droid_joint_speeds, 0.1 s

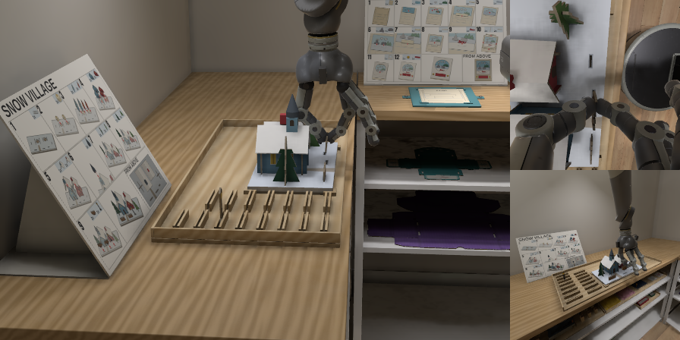R joints -37 48 -55 121 -112 -50 -37, 496 -86 82, -5 -6 -100, -100 6 4, 0, tips 0 -10 174, 30 96 176, 0 9 177, -30 94 176. Torso joints 799. Base. Camera 525 1552 531, 7 -95 -31, -100 -7 -2

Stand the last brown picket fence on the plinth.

[0.07, 0.08, 0.10, 0.00, 0.09, 0.09, -0.11, 1.00, 0.000, 0.000, 0.000, 0.000, 0.000, 0.000, 0.000, 0.000, 0.000, 0.000, 0.000, 0.000, 0.000, 0.000, 0.000, 0.00]
